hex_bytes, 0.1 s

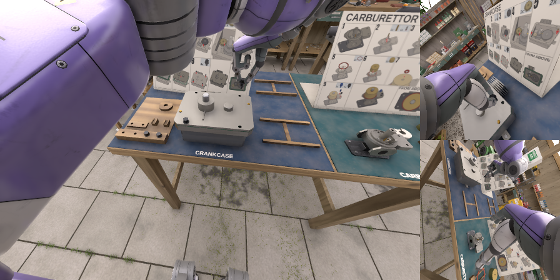R 413 111 109, 36 91 23, -54 0 84, 96, tips 15 -12 123, 21 106 124, 4 106 125, -13 107 122. L 95 202 398, -5 100 2, 90 5 -44, 2, tips 15 -34 124, 16 -57 125, 7 -45 63, -10 -43 55. Base. Camera 353, 0 77 63, 100 0 0

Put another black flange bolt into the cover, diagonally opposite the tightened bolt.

80080080080080080000080080080080080080080080080080080080080680184D800800800FEC800800800800800800800800800800800800800800800
